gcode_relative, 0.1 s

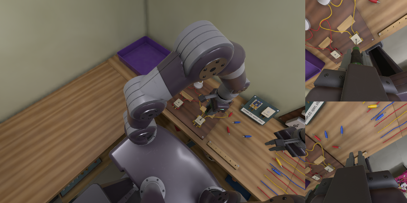R 426 -255 172, 0 0 -100, -45 -89 0, 14. L 379 34 176, 0 0 -100, -74 -67 0, 31. Base. Camera -12 45 749, 34 34 -88, 71 -70 0

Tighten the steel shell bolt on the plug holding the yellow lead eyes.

T2 G91 G1 X-0.1 Y-0.2 Z0.5 A0.1 B-0.2 C12.7 S20.6
